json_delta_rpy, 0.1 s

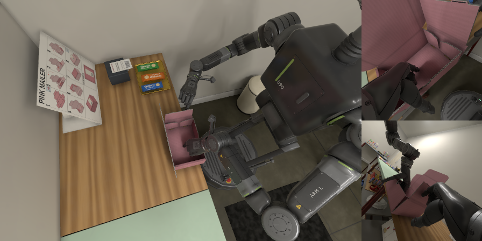R 364 -177 889, 44 59 -67, 31 61 73, 48, tips 15 3 126, 15 89 127, 6 43 73, -10 40 64, -21 39 58. L 366 5 825, -27 -11 -96, -94 27 23, 73, tips 15 12 123, 15 -108 123, 7 -44 74, -10 -40 66, -22 -39 60. Base. Camera 561 226 1665, -17 -40 -90, -96 29 6

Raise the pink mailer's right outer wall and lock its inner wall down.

{"right": {"position": {"x": 6.4, "y": 10.0, "z": 0.3}, "rotation": {"roll": 0.6, "pitch": -2.6, "yaw": 1.7}, "grip": 0.10, "thumb": {"thumb_x": 1.0, "thumb_y": 7.1, "thumb_z": -1.6}, "index": {"index_x": 1.0, "index_y": -7.1, "index_z": -1.7}, "middle": {"middle_x": 0.5, "middle_y": 0.0, "middle_z": -1.6}, "ring": {"ring_x": 0.0, "ring_y": 0.0, "ring_z": -1.6}, "little": {"little_x": 0.5, "little_y": -0.1, "little_z": -1.6}}}
